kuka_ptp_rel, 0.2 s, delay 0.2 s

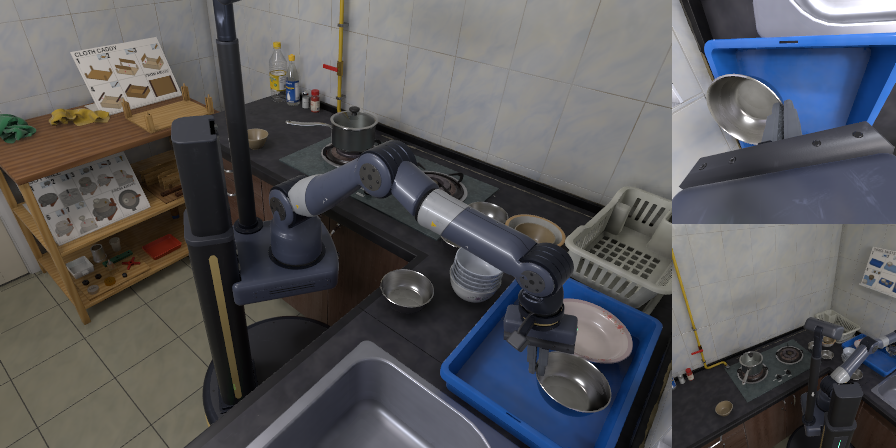R joints 62 58 34 5 75 70, 392 -590 137, 17 -16 -97, -71 67 -23, 4. Torso joints 443. Base. Camera -116 -963 818, 23 77 -59, 96 -27 2

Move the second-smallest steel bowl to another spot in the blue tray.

PTP_REL {A1 -0.02, A2 1.55, A3 2.66, A4 0.12, A5 -4.21, A6 -0.35}
GRIP(0.0)
